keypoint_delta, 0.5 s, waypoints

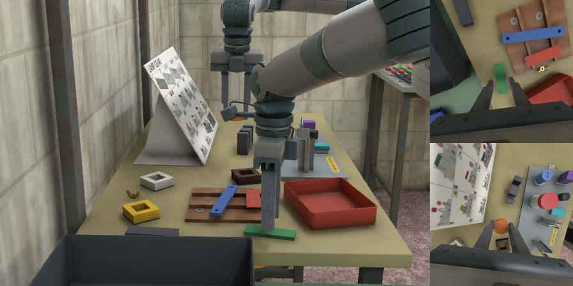R 53 319 1307, -1 100 10, 100 1 -4, 40. L 103 419 893, 0 100 0, 25 0 97, 45. Base. Camera 454, 0 29 96, 100 0 0

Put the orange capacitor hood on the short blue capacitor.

R612499646512500500495499500 L500500501500500499500499499 B500500500
